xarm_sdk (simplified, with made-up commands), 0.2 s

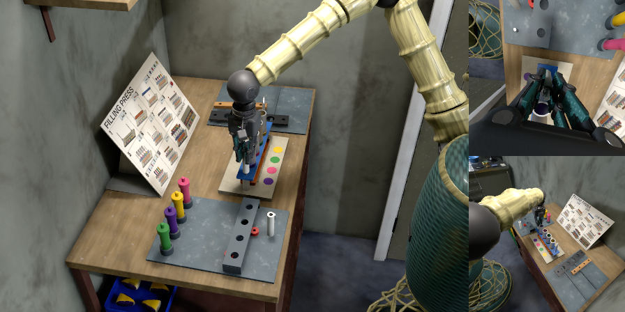R 683 -89 164, -1 1 -100, 99 -13 -1, 15. Camera 405 997 1140, 21 -72 -66, -97 -25 -3
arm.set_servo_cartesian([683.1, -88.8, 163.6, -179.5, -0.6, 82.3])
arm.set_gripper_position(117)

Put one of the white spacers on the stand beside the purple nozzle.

arm.set_servo_cartesian([682.5, -89.7, 156.0, -179.3, -0.5, 82.3])
arm.set_gripper_position(81)
